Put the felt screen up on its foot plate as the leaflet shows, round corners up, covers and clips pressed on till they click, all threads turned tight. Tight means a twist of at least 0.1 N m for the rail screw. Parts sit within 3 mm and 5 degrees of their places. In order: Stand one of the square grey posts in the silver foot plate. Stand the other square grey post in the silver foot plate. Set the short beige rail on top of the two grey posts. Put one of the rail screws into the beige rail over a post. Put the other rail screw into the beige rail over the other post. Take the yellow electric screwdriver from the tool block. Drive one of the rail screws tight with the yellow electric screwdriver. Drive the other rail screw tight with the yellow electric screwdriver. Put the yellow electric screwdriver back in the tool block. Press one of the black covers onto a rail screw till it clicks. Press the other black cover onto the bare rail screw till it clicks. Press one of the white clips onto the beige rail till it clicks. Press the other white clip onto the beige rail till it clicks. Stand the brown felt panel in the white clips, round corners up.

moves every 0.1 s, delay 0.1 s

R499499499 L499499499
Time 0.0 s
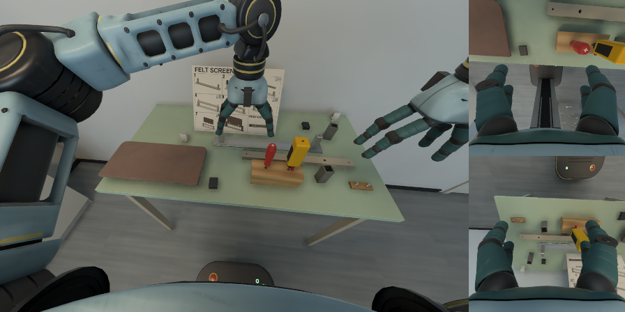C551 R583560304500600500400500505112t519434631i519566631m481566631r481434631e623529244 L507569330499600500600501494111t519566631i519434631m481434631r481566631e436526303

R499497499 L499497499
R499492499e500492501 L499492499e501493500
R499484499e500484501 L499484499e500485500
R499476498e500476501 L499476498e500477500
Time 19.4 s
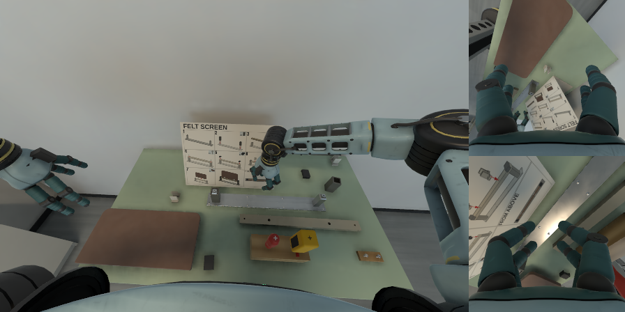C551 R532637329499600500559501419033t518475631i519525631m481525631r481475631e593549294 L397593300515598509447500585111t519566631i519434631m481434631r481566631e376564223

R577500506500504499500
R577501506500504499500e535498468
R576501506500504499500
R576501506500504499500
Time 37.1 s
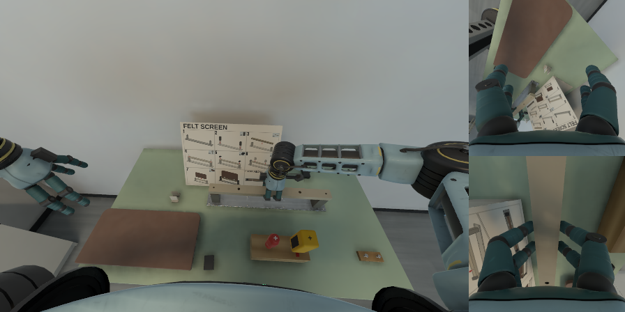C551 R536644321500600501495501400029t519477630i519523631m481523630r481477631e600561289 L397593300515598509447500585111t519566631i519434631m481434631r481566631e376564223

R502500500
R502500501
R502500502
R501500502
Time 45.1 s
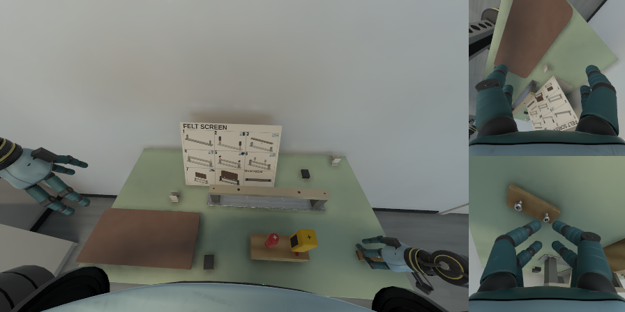C551 R616660274484594531411500455015t519484631i519516631m481516631r481484631e621553204 L397593300515598510447500585111t519566631i519434631m481434631r481566631e376564224

Re505498512
R500503499
hold
hold
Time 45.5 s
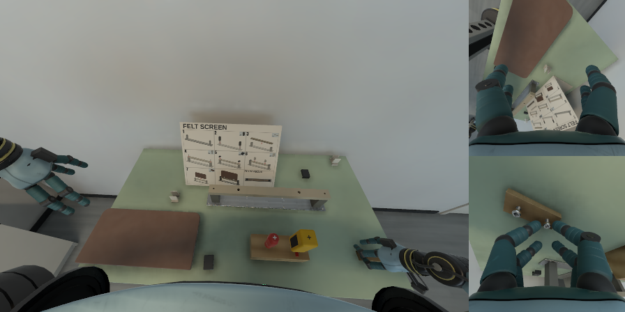C551 R616663274485594531411500455015t519484631i519516631m481516631r481484631e623552208 L397593300515598509447500585111t519566631i519434631m481434631r481566631e376564224

hold
R500500500t500505500i500495500m500496500r500504500
hold
Rt500505500m500496500r500504500
Rt500505500i500495500m500496500r500504500
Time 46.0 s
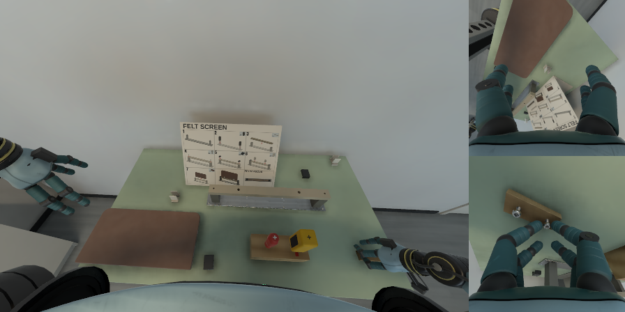C551 R616663274485594531411500455009t519488631i519513631m481513631r481487631e623552208 L397593300515598509447500585111t519566631i519434631m481434631r481566631e376564224

Rt499500500i500501500m500496500r500504500
Rt500500499i500500499m500496500r500504500
Ri500500499m500496500r500504500
Rm500496500r500504500
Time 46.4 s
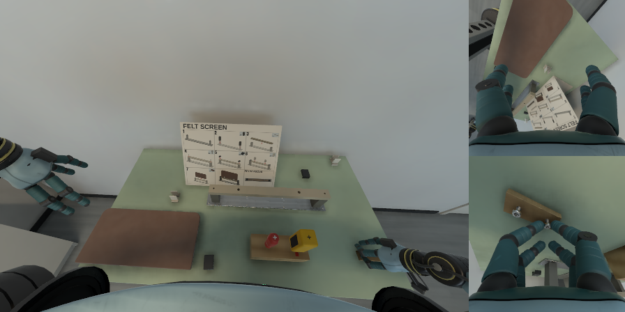C551 R616663274485594531411500455009t518488632i519513632m481510631r481490631e623552208 L397593300515598509447500585111t519566631i519434631m481434631r481566631e376564224

Rm500496500r500504500
Rt500502499i500497499m500498499r500502499
hold
Ri500496499
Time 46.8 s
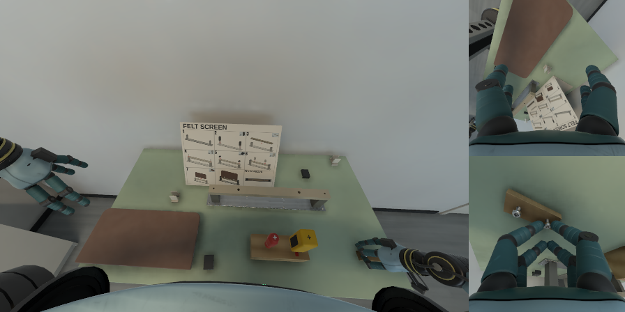C551 R616663274485594531411500455009t519488631i519513631m481507631r481493631e623552208 L397593300515598509447500585111t519566631i519434631m481434631r481566631e376564224

Rt500502500r500502499
hold
hold
R500495500
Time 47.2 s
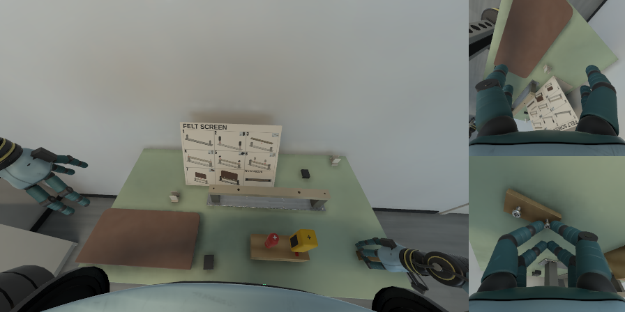C551 R616663274485594531411500455007t519489631i519512631m481507631r481493631e623552208 L397593300515598509447500585111t519566631i519434631m481434631r481566631e376564224

R500490500
R498481501500499500500
R494473504500497500500
R480467515500489500500
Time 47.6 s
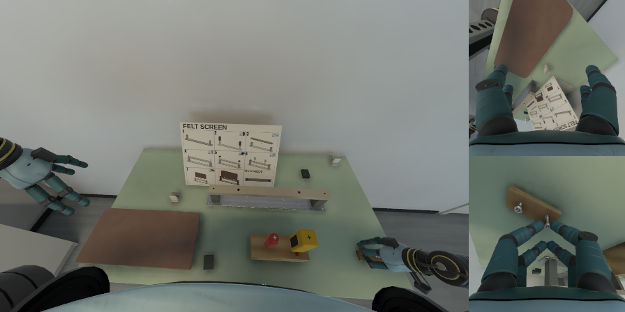C551 R616660274485594531411500454007t519489631i519512631m481507631r481493631e622551206 L397593300515598509447500585111t519566631i519434631m481434631r481566631e376564224

R466464526500481500500e501499503
R456463535499476500500e506505512
R453462538499474501500
R451462539500473501500
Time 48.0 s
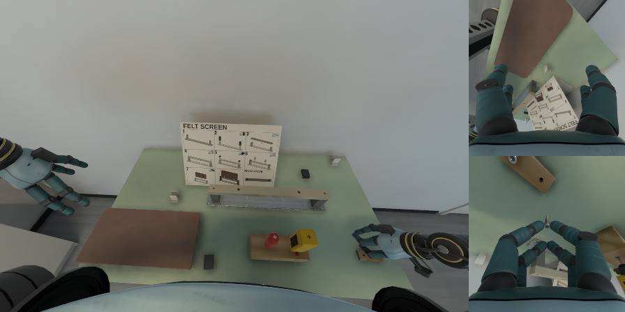C551 R604645283479594526424501435007t519489631i519512631m481507631r481493631e623550208 L397593300515598510447500585111t519566631i519434631m481434631r481566631e376564224

R450463539500472501500
R448466539500472500500
R446469539500472500500
R443476538500472500500
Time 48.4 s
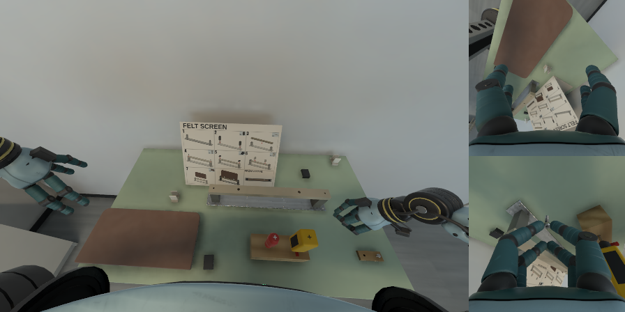C551 R588633296472594518447500415007t519489631i519512631m481507631r481493631e627552219 L397593300515598510447500585111t519566631i519434631m481434631r481566631e376564224

R441483538500472501500
R438491535500472501500e492507579
R436495533500472500500
R433498527501472500500
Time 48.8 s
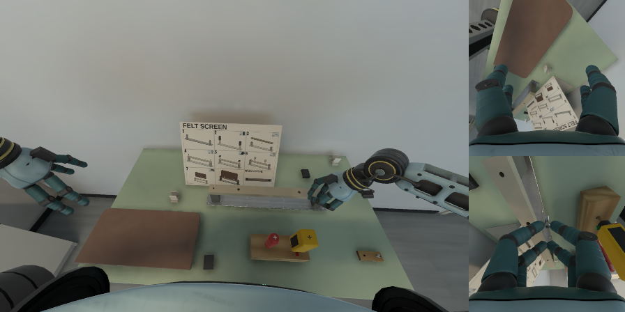C551 R567627309468594506480499402007t519489631i519512631m481507631r481493631e627556245 L397593300515598509447500585111t519566631i519434631m481434631r481566631e376564224

R431500523501472500500
R430500517501473500500
R429500513501473500500e455505561
R428500509501473501500e448505556
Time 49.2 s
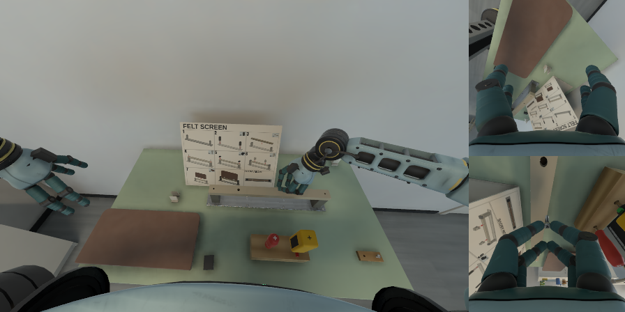C551 R542627318469595494515499401007t519489631i519512631m481507631r481493631e616559272 L397593300515598509447500585111t519566631i519434631m481434631r481566631e376564223

R428501507501473501500e442503551
R428501504501473500500e436505545
R428501502501473500500
R428501501501473500500
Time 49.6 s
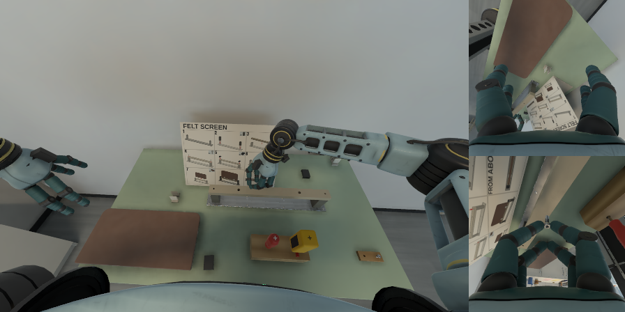C551 R512627321474595482552498415007t519489631i519512631m481507631r481493631e589561295 L397593300515598509447500585111t519566631i519434631m481434631r481566631e376564223

R429502500501474501500
R431504500501475501500
R437507500501477501500
R456513500502484501500
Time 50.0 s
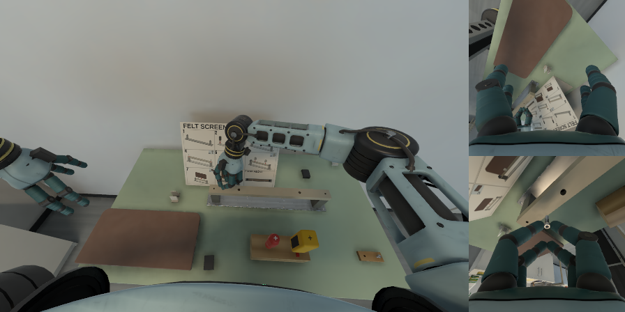C551 R487628321481595474577498437007t519489631i519512631m481507631r481493631e561564301 L397593300515598509447500585111t519566631i519434631m481434631r481566631e377564223

R477518499502491501500
R493516499
hold
hold
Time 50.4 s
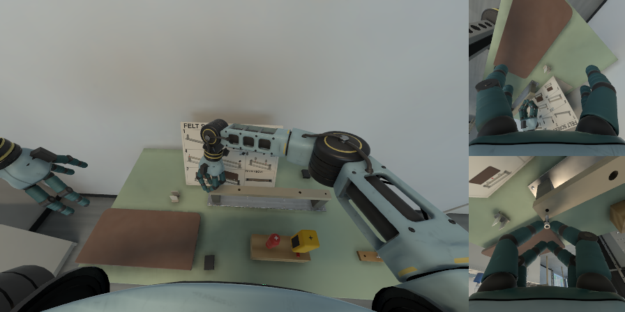C551 R478633321484595472584499446007t519489631i519512631m481507631r481493631e553566301 L397593300515598509447500585111t519566631i519434631m481434631r481566631e377564223

R502500500
hold
hold
hold
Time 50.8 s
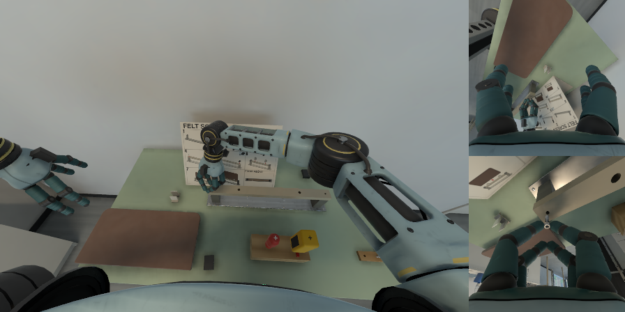C551 R478633321484595473584499446007t519489631i519512631m481507631r481493631e553566301 L397593300515598509447500585111t519566631i519434631m481434631r481566631e377564223

hold
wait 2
R502499498
hold
hold
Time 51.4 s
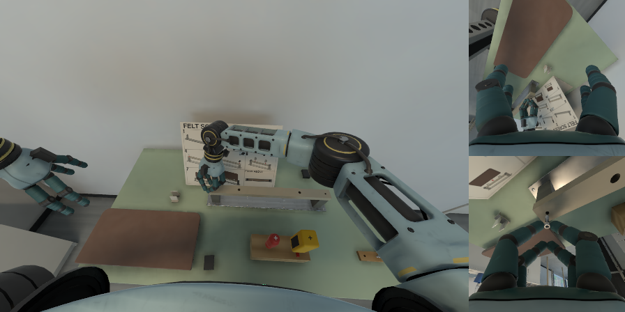C551 R478633321484595473584499446007t519489631i519512631m481507631r481493631e554566301 L397593300515598509447500585111t519566631i519434631m481434631r481566631e377564223

hold
R501502498499500499500
R500505498
R500507498499500499500
R501508498
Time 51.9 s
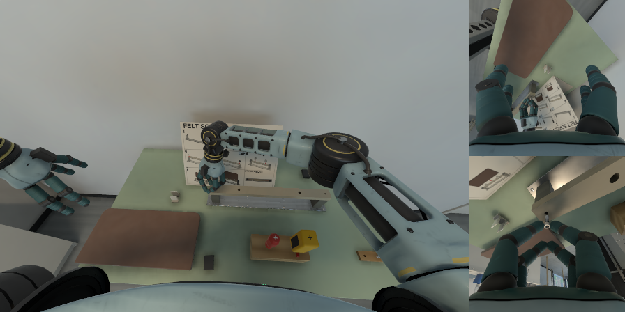C551 R478634321484595472584498446007t519489631i519512631m481507631r481493631e553567300 L397593300515598509447500585111t519566631i519434631m481434631r481566631e377564223

R502508499
R501508499
R501507499
R501506498
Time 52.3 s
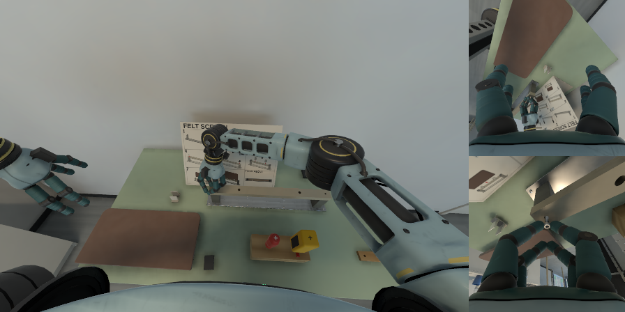C551 R478637321485595472584497446007t519489631i519512631m481507631r481493631e552568300 L397593300515598509447500585111t519566631i519434631m481434631r481566631e377564223

hold
R501501499
hold
hold
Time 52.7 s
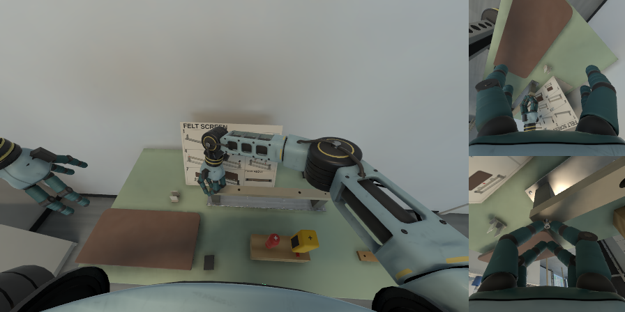C551 R478639321485595472584497446007t519489631i519512631m481507631r481493631e552569300 L397593300515598509447500585111t519566631i519434631m481434631r481566631e377564223

hold
Rt500501500i501499500m500499500r500501500
Rt499500500i500499500m500499500r500499500
Rt500498500i500502500m500502500r500498500
Rt500495500i500504500m500505500r500496500
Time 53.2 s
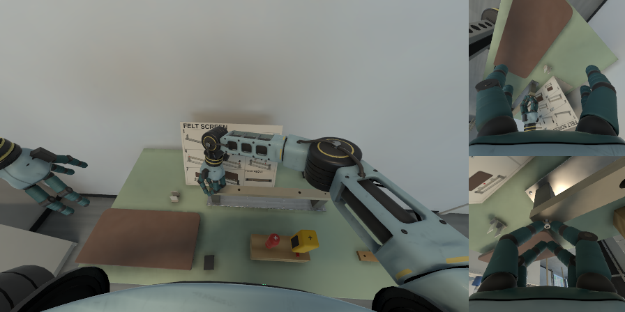C551 R478639321485595472584497446008t518488631i519513631m481507631r481492631e552569300 L397593300515598509447500585111t519566631i519434631m481434631r481566631e377564223

Rt500492500i500508500m500510500r500490500
Rt500493500i500506500
Ri500503500m500507500
Rr500496500
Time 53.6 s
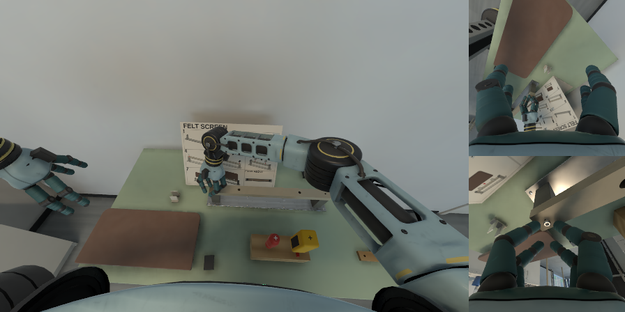C551 R478639321485595472584497446022t519481631i519519631m481516631r481484631e552569300 L397593300515598509447500585111t519566631i519434631m481434631r481566631e377564223

Ri500499500
hold
hold
R501490499
R501481499
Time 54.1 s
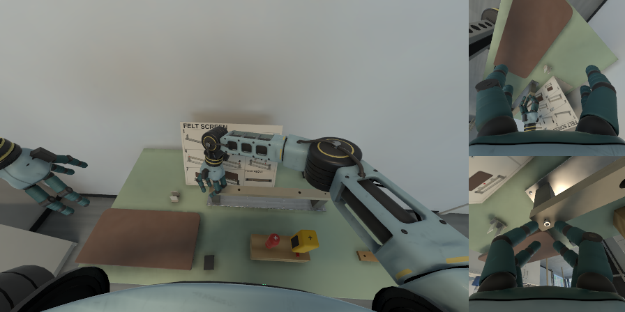C551 R478638321485595472584497446022t519480631i519519631m481518631r481482631e552569300 L397593300515598509447500585111t519566631i519434631m481434631r481566631e377564223

R501479499t500501500
R501484498
R501490499
Rt500501500
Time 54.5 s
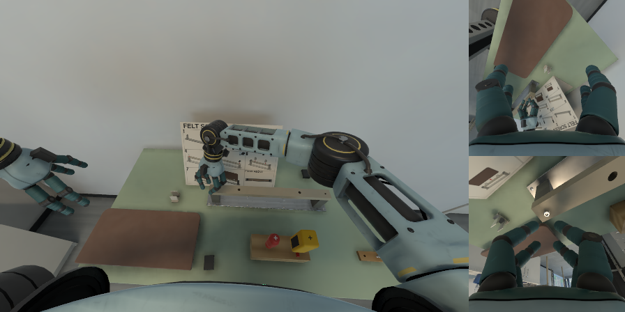C551 R478632321485595472584498446021t519481631i519519631m481518631r481482631e553566301 L397593300515598509447500585111t519566631i519434631m481434631r481566631e377564223

hold
hold
R519502492500506500500i500499500
R539504486500511500500t500504499i500493498m500494498r500506498
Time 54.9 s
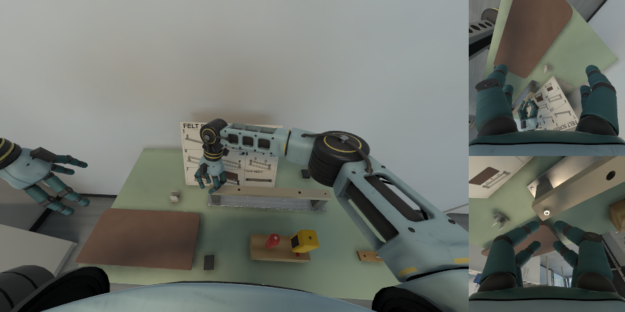C551 R480632320484595472583497444020t519482631i519518631m481518631r481482631e556566301 L397593300515598509447500585111t519566631i519434631m481434631r481566631e377564223

R558506480500517501500t500502500i500498500m500498500r500502500
R567507477499519501500t500505498i500492497m500493498r500508498
R571508475499521501500t500499500i500501500m500502501r500499501
R571508474499521500500t500500501m500501501r500499501
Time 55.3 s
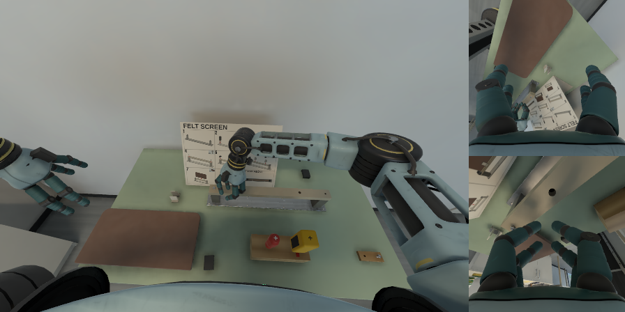C551 R501634313477595478568499427011t519485630i519513630m481514630r481487630e583565297 L397593300515598509447500585111t519566631i519434631m481434631r481566631e376564223

R571509474499521500500i500503501
R571509474499521500500i500502501e565493456
R571509474498521500500
R571508474499521500500
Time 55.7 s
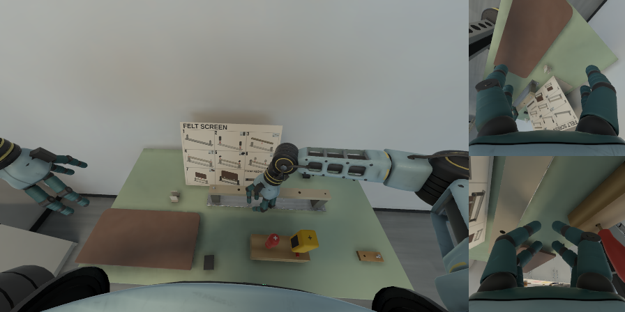C551 R523637306472595484549499413015t519484631i519516631m481516631r481484631e603564286 L397593300515598509447500585111t519566631i519434631m481434631r481566631e376564223

R571509474499521500500
R571509473499522500500
R571509474499522500500
R571509474499522500500
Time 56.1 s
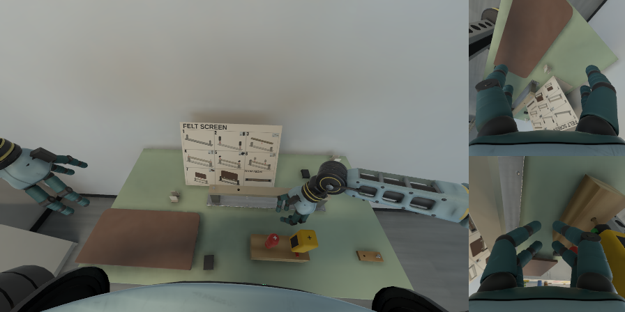C551 R548640297468594491524499403015t519484632i519516631m481516631r481484631e622561263 L397593300515598509447500585111t519566631i519434631m481434631r481566631e376564223

R571509474500521500500
R571509474500521500500
R571509474500521499500
R570509474500521499500e494486440
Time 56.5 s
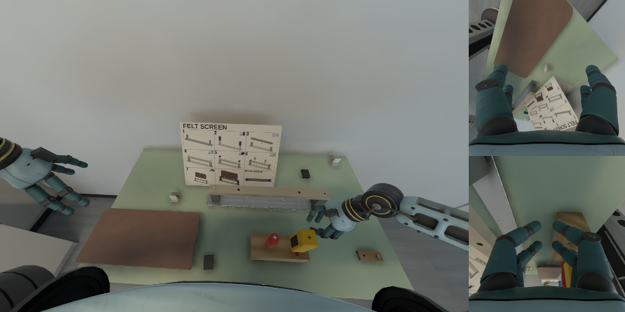C551 R577644288466594502494500400015t519484632i519516631m481516631r481484631e628555229 L397593300515598509447500585111t519566631i519434631m481434631r481566631e376564224

R570509475500521499500e491489447
R570509475500522500500e489490456
R570508475500522500500e488494463
R569509475500521500500
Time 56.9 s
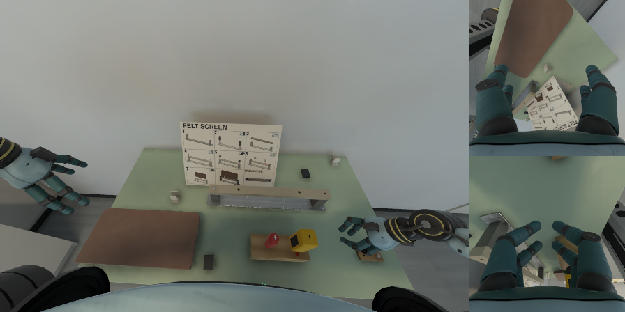C551 R599647280467594510470500405015t519484632i519516631m481516631r481484631e626552214 L397593300515598509447500585111t519566631i519434631m481434631r481566631e376564224

R566511476500520499500
R560514479500518499500
R541519485500512499500
R522521492500506499500
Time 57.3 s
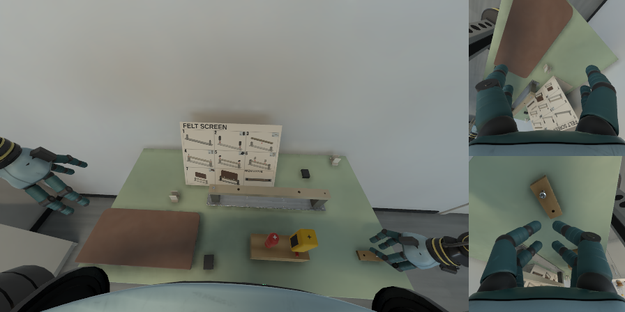C551 R624652272470594518447500415015t519484632i519516631m481516631r481484631e622551207 L397593300515598510447500585111t519566631i519434631m481434631r481566631e376564224

R507516498
hold
hold
hold
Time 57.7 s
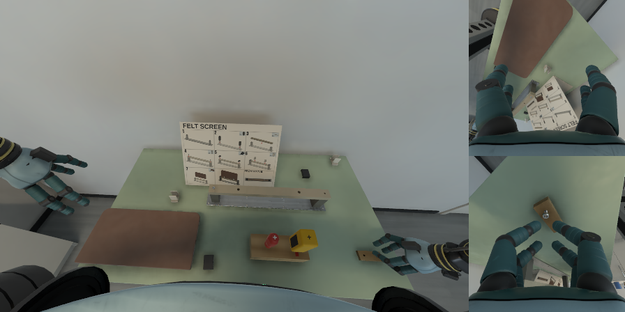C551 R626656271471594519446500416015t519484632i519516631m481516631r481484631e623552208 L396593300515598509447500585111t519566631i519434631m481434631r481566631e376564224

hold
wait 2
R498500500e500503498
R498500501
hold
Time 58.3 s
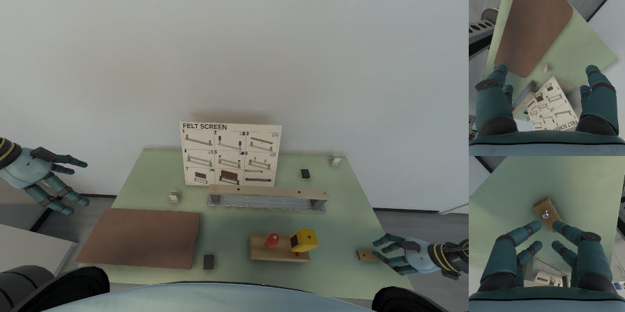C551 R626656271471594519446500416015t519484632i519516631m481516631r481484631e623552208 L397593300515598509447500585111t519566631i519434631m481434631r481566631e376564224

hold
R500500499
hold
R500501499
R501507500
R501514501
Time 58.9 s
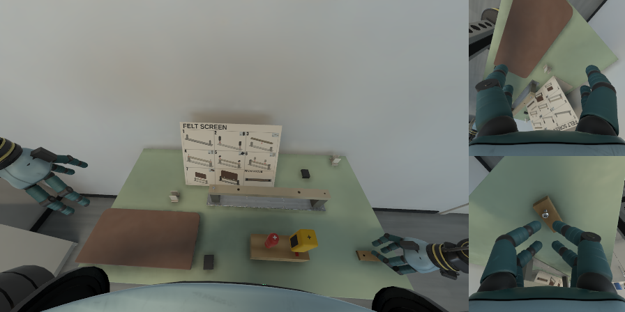C551 R625657271471594519446500416015t519484632i519516631m481516631r481484631e623553208 L397593300515598509447500585111t519566631i519434631m481434631r481566631e376564224

R501516501
R501514501
R500509500
hold
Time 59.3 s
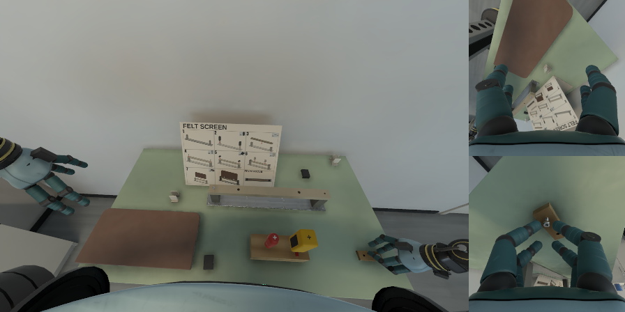C551 R626662272471594519446500416015t519484632i519516631m481516631r481484631e625554212 L396593300515598509447500585111t519566631i519434631m481434631r481566631e376564224

hold
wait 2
Rt500506500i500495500m500495500r500505500
hold
Rt500506500m500495500r500505500
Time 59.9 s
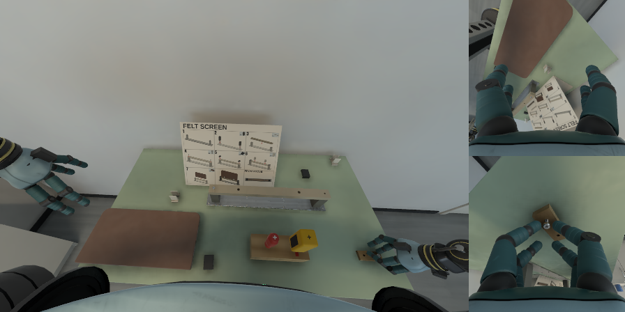C551 R626663272471594519446500416011t519487632i519514631m481514631r481486631e625554213 L397593300515598509447500585111t519566631i519434631m481434631r481566631e376564224

Rt500504500m500495500r500505500
Rt500501499i500500499m500495500r500505500
Rm500495500r500505500
Ri500499500m500495500r500505500
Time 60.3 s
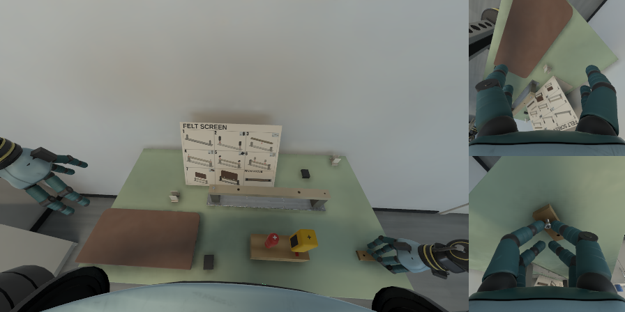C551 R626663272471594519446500416008t519489632i519514632m481509631r481491631e625554213 L397593300515598509447500585111t519566631i519434631m481434631r481566631e376564224

Rt500504499i500495499m500498499r500502499
hold
hold
hold
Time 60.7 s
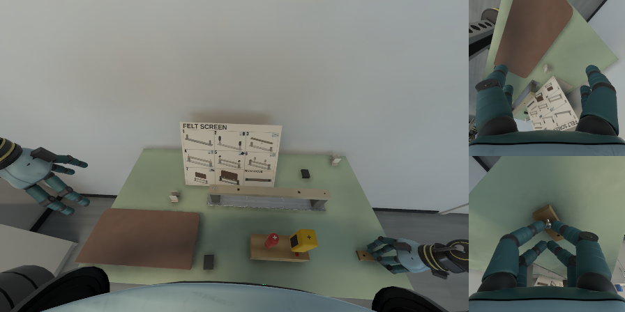C551 R626663272471594519446500416007t519490631i519514631m481507631r481493631e625554213 L397593300515598509447500585111t519566631i519434631m481434631r481566631e376564224

R500495499
R500489500
R498481502
R494474507499498500500
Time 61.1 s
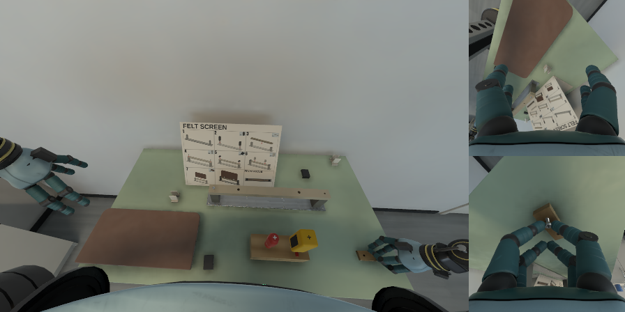C551 R626660272471594519446500416007t519490631i519514632m481507631r481493631e624553211 L397593300515598509447500585111t519566631i519434631m481434631r481566631e376564224

R482470521498493500500
R470470536498489500500
R461471547498486500500
R458472551497484500500
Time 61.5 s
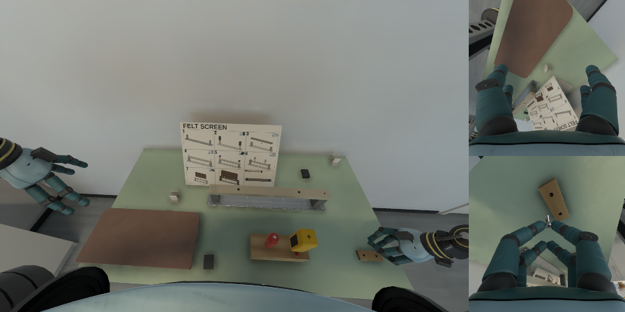C551 R620651279471594515451499413007t519490631i519514632m481507631r481493631e625552212 L397593300515598510447500585111t519566631i519434631m481434631r481566631e376564224

R457471552497483500500
R457471552497484500500
R456471552498484499500
R456471552498484499500
